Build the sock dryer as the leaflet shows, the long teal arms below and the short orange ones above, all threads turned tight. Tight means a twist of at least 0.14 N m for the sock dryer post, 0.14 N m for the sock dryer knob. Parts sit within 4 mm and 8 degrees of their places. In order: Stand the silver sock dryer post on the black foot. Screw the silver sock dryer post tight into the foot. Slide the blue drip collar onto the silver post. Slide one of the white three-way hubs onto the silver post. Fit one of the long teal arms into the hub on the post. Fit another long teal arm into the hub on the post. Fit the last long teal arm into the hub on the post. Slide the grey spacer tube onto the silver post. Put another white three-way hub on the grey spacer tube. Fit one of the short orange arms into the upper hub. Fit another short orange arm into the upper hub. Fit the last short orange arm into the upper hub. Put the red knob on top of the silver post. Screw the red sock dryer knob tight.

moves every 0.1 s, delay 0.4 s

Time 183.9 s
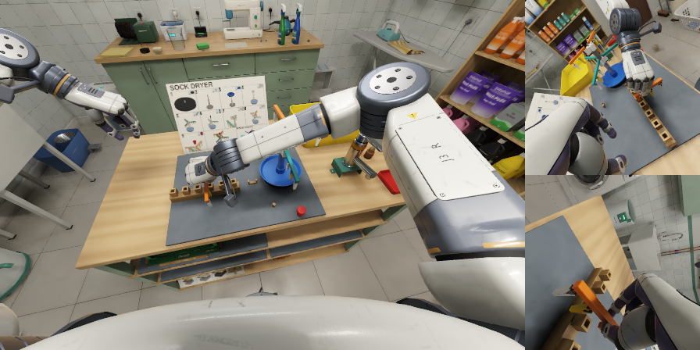C551 R455613340493586551401500485000t515537624i516557625m506545567r491540559l479540554e559535321 L405579350500600500402500480014t515474624i515433625m506457574r490459566l479461560e368553272

R555457519498531500500e531471481
R555456519499531500500r500501499l500501499e528471479
R556458520499530500500e527475479
R555464521499529500500e524481481
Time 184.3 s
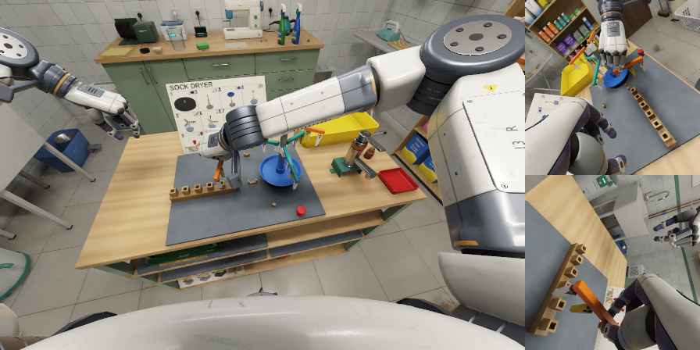C551 R475592347511587548402500522000t515537624i516557625m506545563r490541557l478541552e574522316 L405579350500600500402500480014t515474624i515433625m506457574r490459566l479461560e367553272

R548478522499523500500e520490486
R535498521499513500500e516501493
R520509516500505499500
R508508508
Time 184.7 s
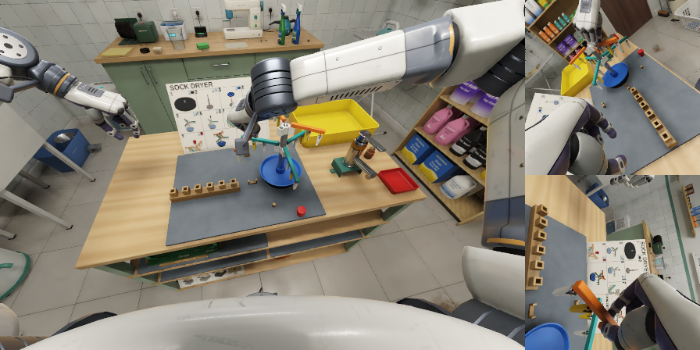C551 R499575354528588538420499560000t515537624i516557625m506545563r490542556l478542551e586512307 L405579350500600500402500480014t515474624i515433625m506457574r490459566l479461560e367553272

hold
hold
hold
hold
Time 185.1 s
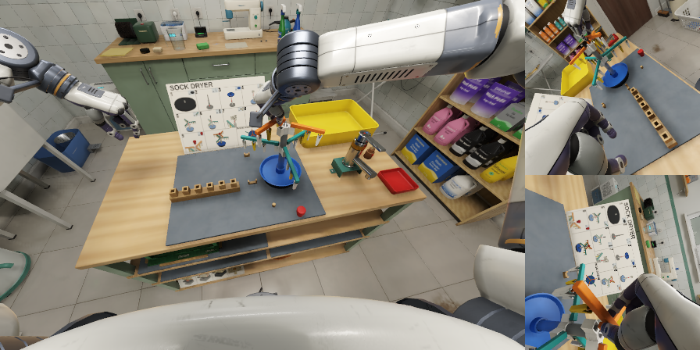C551 R511574360534588532431500572000t515537624i516557625m506545563r490542556l478542551e590513305 L405579350500600500402500480014t515474624i515433625m506457574r490459566l479461560e367553272

R501502501500500502500
R500504500500501504500
R500506499
R500506500
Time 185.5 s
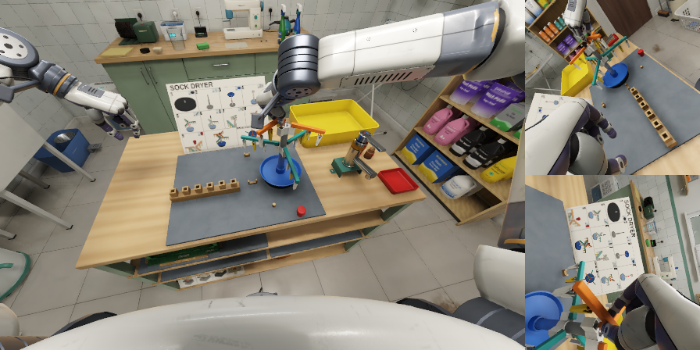C551 R511574360534588533431500572000t515537624i516557625m506545563r490542556l478542551e590513306 L405579350500600500402500480014t515474624i515433625m506457574r490459566l479461560e367553272

R501506500
R500505500
R500505500
R500505500
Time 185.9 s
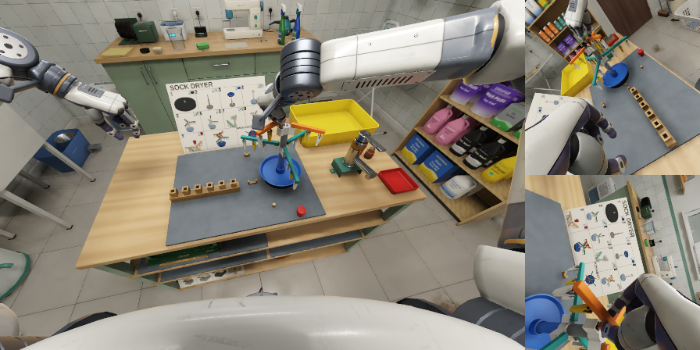C551 R511576360532589532432498573000t515537624i516557625m506545563r490542556l478542551e591515306 L405579350500600500402500480014t515474624i515433625m506457574r490459566l479461560e367553272

R500505500
R500505500
R500506500
R500506500
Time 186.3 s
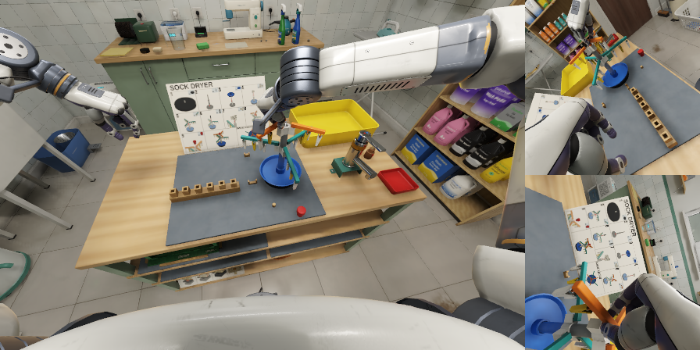C551 R511578360532589532432498573000t515537624i516557625m506545563r490542556l478542551e592516306 L405579350500600500402500480014t515474624i515433625m506457574r490459566l479461560e367553272

R500505500
R500504500
R500503500
hold
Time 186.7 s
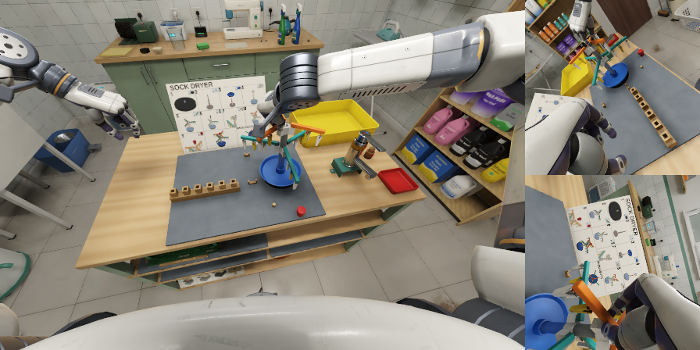C551 R512580360532589532432498573000t515537624i516557625m506545563r490542556l478542551e591517307 L405579350500600500402500480014t515474624i515433625m506457574r490459566l479461560e367553272

hold
Rt504524489i505476489r500501500
Rt501510497i501491497
Rt500499500i500501500r500499500
